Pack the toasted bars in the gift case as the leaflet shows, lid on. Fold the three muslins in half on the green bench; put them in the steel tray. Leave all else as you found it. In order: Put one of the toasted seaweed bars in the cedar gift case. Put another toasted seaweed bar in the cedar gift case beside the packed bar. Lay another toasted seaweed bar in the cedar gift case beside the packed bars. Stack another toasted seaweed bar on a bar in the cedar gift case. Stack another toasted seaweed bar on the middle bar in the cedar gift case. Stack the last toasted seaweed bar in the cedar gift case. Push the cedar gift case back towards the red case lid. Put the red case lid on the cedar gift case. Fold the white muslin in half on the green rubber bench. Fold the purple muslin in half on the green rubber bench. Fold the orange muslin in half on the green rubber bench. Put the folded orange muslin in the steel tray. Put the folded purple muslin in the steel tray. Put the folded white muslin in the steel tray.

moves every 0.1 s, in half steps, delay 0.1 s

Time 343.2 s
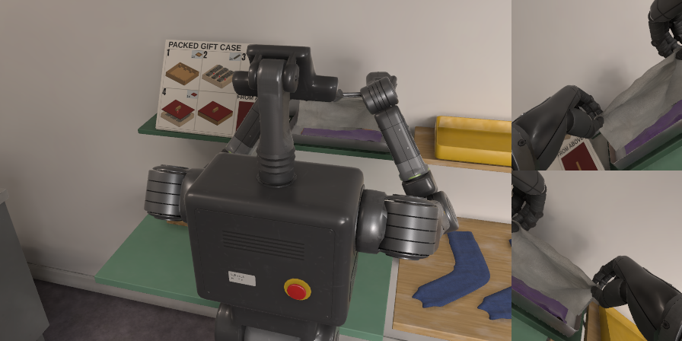C530 R580632568517580557514440579000t515545621i521557625m504556624r487553622l472555609e599670482 L535632582518580557467560427000t516458622i521444624m504444624r487448621l472445609e470669524

R508496533498500500500 L506494535498500500500e475462521
R506496533498500500500e507476509 L506496533e480466518
R508498533e517470506 L508496533498500500500e492474513
R510498534e513474508 L508498533e503482506
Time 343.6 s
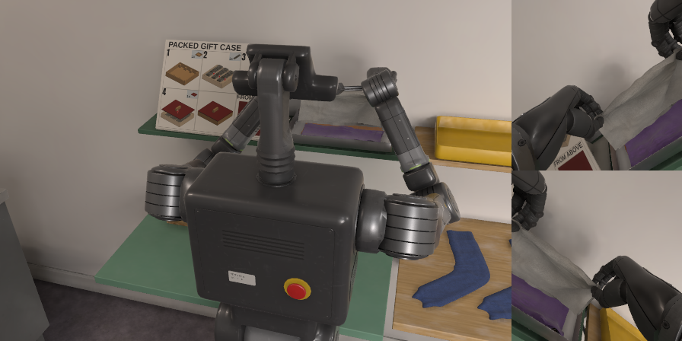C530 R582632575517581556514442580000t515545621i521557625m504556624r487553622l472555609e600665484 L537632590517581556466558426000t516458622i521444624m504444624r487448621l472445609e465662528

R512500534500500500500 L510498532
R510498534 L510498532
R508500533498500500500 L508500533500500500500e501478508
R506498533 L508498533498500500500e493470511
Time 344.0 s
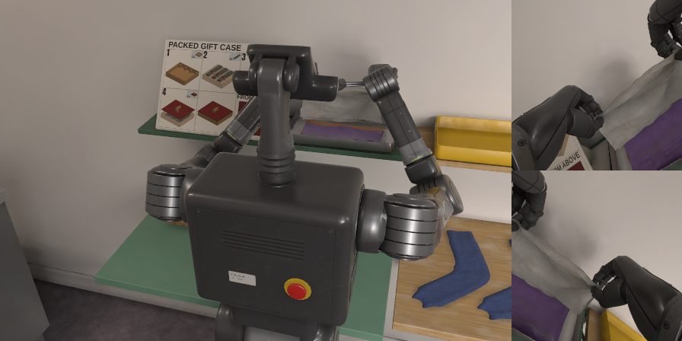C530 R584632583517581555514442580000t515545621i521557625m504556624r487553622l472555609e601661486 L539632597517581555466558426000t516458622i521444624m504444624r487448621l472445609e467659529

R506498533e501476510 L506498533e497470510
R508500531500500502500e511470505 L508500533
R512498532e507472507 L510500534500500500500
R512500534 L510498532
